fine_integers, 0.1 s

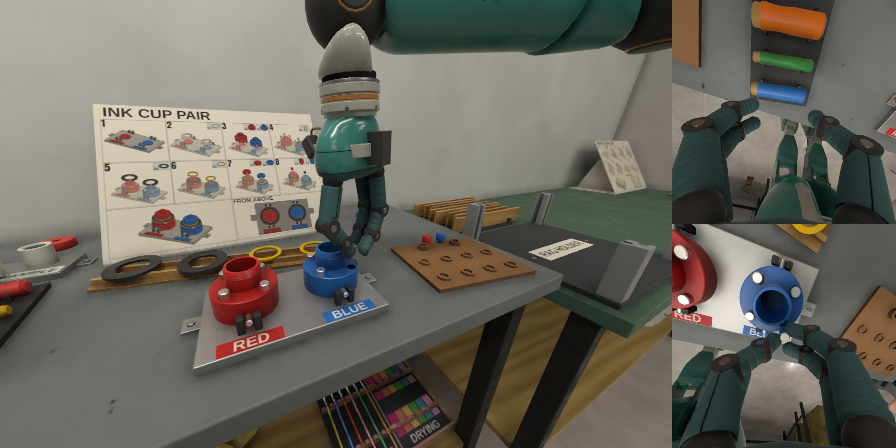R 424 -163 85, 3 -8 -100, 36 -93 9, 2, tips 0 -11 145, 12 10 147, -12 5 146. L 396 248 115, -1 2 -100, 29 -96 -2, 53, tips 0 36 146, 12 -35 146, -12 -35 146. Base. Head -23 20. Camera 193 -37 207, 86 -37 -34, -40 -92 0
42395,-16256,8532,30040,5604,261,204,0,-1138,14540,1151,1023,14675,-1152,529,14565,39592,24823,11453,-30846,-4623,68,5349,0,3578,14556,1151,-3506,14625,-1152,-3454,14636,0,0,0,-4084,3497

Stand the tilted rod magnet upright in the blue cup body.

42462,-16227,8371,30090,5341,258,0,0,-793,14449,1152,464,14473,-1152,564,14564,39588,24823,11443,-30846,-4623,72,5334,0,3640,14551,1151,-3574,14623,-1152,-3467,14636,13,0,0,-4060,3497
